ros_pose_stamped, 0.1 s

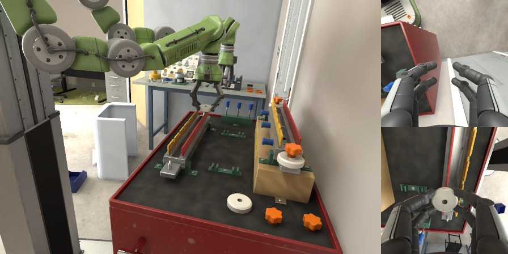R 504 94 1070, 0 -1 -100, -100 9 0, 34, tips 19 -25 146, 18 25 146, -18 25 146, -18 -24 146. L 599 420 1088, 0 -1 -100, 40 92 -1, 30, tips 19 23 146, 18 -23 146, -18 -23 146, -18 23 147. Base. Camera 463 -734 1315, -1 93 -37, 100 3 5
right_pose: {position: {x: 0.5039, y: 0.0943, z: 1.0699}, orientation: {x: 0.676, y: -0.737, z: 0.002, w: 0.006}}
right_gripper: {position: 0.0338}
right_thumb: {thumb_x: 0.0188, thumb_y: -0.0247, thumb_z: 0.1457}
right_index: {index_x: 0.0184, index_y: 0.0251, index_z: 0.1458}
right_middle: {middle_x: -0.0184, middle_y: 0.0254, middle_z: 0.1458}
right_ring: {ring_x: -0.0184, ring_y: -0.0239, ring_z: 0.1455}
left_pose: {position: {x: 0.5992, y: 0.4201, z: 1.0877}, orientation: {x: 0.205, y: 0.979, z: -0.003, w: 0.002}}
left_gripper: {position: 0.0297}
left_thumb: {thumb_x: 0.0187, thumb_y: 0.0230, thumb_z: 0.1460}
left_index: {index_x: 0.0184, index_y: -0.0228, index_z: 0.1464}
left_middle: {middle_x: -0.0184, middle_y: -0.0233, middle_z: 0.1462}
left_ring: {ring_x: -0.0184, ring_y: 0.0231, ring_z: 0.1467}
base: {forward: 0.0000, left: 0.0000, turn_left: 0.000}

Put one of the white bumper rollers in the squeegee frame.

right_pose: {position: {x: 0.5047, y: 0.1480, z: 1.0683}, orientation: {x: 0.650, y: -0.760, z: 0.001, w: 0.000}}
right_gripper: {position: 0.0189}
right_thumb: {thumb_x: 0.0178, thumb_y: 0.0055, thumb_z: 0.1313}
right_index: {index_x: 0.0184, index_y: -0.0178, index_z: 0.1229}
right_middle: {middle_x: -0.0184, middle_y: -0.0184, middle_z: 0.1219}
right_ring: {ring_x: -0.0184, ring_y: 0.0169, ring_z: 0.1236}
left_pose: {position: {x: 0.5993, y: 0.4201, z: 1.0875}, orientation: {x: 0.205, y: 0.979, z: -0.004, w: 0.002}}
left_gripper: {position: 0.0295}
left_thumb: {thumb_x: 0.0188, thumb_y: 0.0230, thumb_z: 0.1460}
left_index: {index_x: 0.0184, index_y: -0.0229, index_z: 0.1463}
left_middle: {middle_x: -0.0184, middle_y: -0.0234, middle_z: 0.1462}
left_ring: {ring_x: -0.0184, ring_y: 0.0233, ring_z: 0.1466}
base: {forward: -0.0001, left: -0.0002, turn_left: 0.000}
